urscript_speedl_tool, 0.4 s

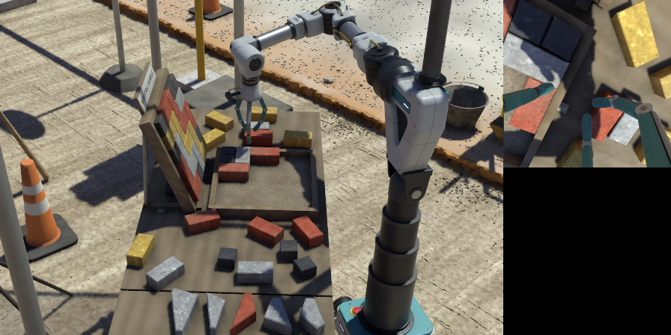R -1 1347 2140, 0 100 8, 8 -8 99, 51, tips 0 -64 200, 14 8 200, -14 8 199. Base. Camera 2288, 0 58 82, 100 0 0

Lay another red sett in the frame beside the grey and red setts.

speedl(in_tool([-0.042, 0.162, 0.019, 0.15, 0.00, 0.05]), a=5)
rq_move(181)
set_thumb([0.000, 0.000, 0.000])
set_index([0.000, 0.000, 0.000])
set_middle([0.000, 0.000, 0.000])
set_base([0.000, 0.000, 0.000])
